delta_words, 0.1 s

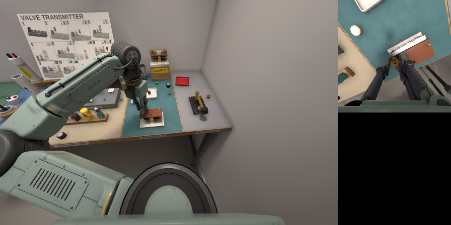R -134 399 365, 0 100 0, 92 0 -39, 21. Base. Camera 481, 0 76 64, 100 0 0

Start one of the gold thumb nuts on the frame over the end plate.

R left 1 ccw 6 open 10 B500500500
